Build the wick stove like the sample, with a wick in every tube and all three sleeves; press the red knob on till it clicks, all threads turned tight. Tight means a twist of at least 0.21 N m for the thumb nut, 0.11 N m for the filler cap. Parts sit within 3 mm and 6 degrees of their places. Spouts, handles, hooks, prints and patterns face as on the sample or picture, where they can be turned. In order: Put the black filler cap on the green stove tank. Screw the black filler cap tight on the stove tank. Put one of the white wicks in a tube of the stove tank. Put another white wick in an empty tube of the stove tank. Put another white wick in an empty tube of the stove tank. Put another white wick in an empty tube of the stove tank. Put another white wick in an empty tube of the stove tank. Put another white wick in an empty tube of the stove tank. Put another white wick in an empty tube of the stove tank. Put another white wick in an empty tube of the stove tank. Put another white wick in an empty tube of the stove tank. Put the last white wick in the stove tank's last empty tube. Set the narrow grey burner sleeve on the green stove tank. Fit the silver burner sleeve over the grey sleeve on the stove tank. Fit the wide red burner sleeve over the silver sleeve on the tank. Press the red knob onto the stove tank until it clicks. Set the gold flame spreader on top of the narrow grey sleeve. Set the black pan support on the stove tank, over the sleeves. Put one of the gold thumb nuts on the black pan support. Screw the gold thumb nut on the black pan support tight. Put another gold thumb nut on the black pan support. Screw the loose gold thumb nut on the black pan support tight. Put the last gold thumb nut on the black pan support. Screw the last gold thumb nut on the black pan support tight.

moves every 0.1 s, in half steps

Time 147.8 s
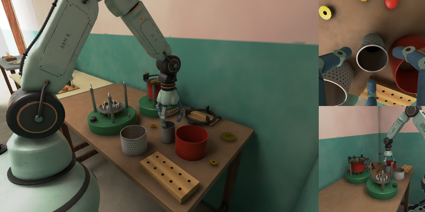C526 R510599422500600500563500423075t500455646i540523646m460523647e459473389

R500538502t500505500i496498500m504498500
R498538500t500505500i496498500m504498500
R500532500t500505500i496498500m504498500
R500520500t500505500i496498500m504498500
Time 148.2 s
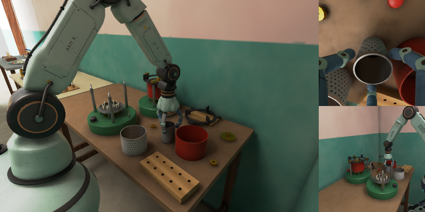C526 R510607422500600500563500423065t500461647i535520646m464521647e463477392

R500506500t500505500i496498500m504497500
Rt500505500i496498500m504497500
Rt500501500i499500500m501500500
Rt500506498i492495498m508495498
Rt500512496i484491495m516491495
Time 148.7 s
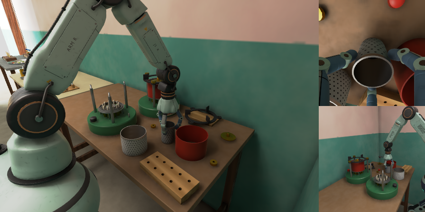C526 R510608422500600500563500423059t500465647i533519647m467519647e464477393

Rt500517494i478487492m522487492
R500496500t500516495
R500472500
R496448504
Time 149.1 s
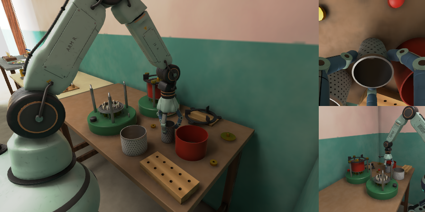C526 R510606422500600500563500423056t500466646i532518646m468519646e462476392

R476440522
R453442543
R435452559
R427460565
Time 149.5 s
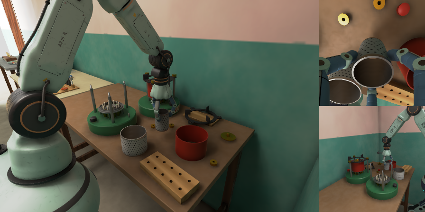C526 R501594430501600500563500423056t500466646i532518646m468519646e453470389

R421462569
R421464567
R417462563
R415462557
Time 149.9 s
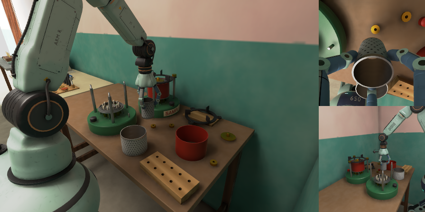C526 R483585444501600500563499423056t500466646i532518646m468519646e444467390

R411462552
R409464546
R405462542
R405462536
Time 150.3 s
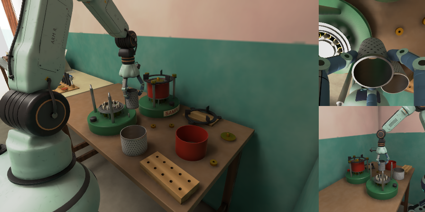C526 R463577455501600500563499423056t500466646i532518646m468519646e436465388

R401462532
R402466530
R410476526
R422488521
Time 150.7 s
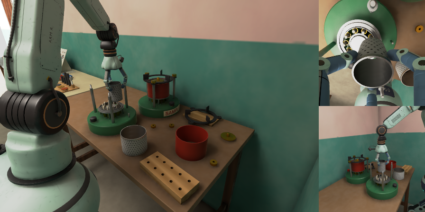C526 R442570461501600500563500423056t500466646i532518646m468518646e431463387

R450512515
R478532506
R494528502
hold
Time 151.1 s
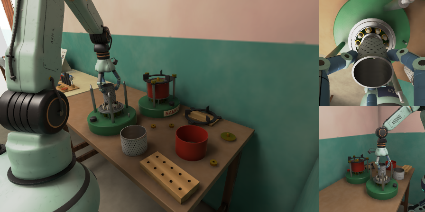C526 R435574463500600500563500423056t500466646i532518646m468518646e430465390

R500500500
hold
R500502500
R500510500
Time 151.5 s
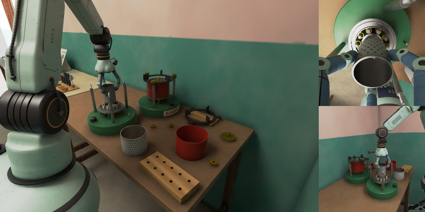C526 R435575463500600500563500423056t500466646i532518646m468518646e430465390

R500522500
R500530500
R500534500
R500528500
